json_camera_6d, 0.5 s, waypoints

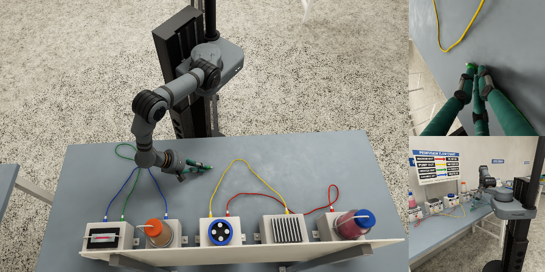R -8 145 1195, 72 23 65, -17 97 -16, 10. Base. Camera 1122, -5 -50 -86
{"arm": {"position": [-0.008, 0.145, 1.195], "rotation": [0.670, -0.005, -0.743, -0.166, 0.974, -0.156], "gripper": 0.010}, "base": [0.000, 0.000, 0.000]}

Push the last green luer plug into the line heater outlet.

{"arm": {"position": [0.008, 0.141, 1.165], "rotation": [0.616, 0.061, -0.785, -0.255, 0.959, -0.125], "gripper": 0.000}, "base": [0.000, 0.000, 0.000]}
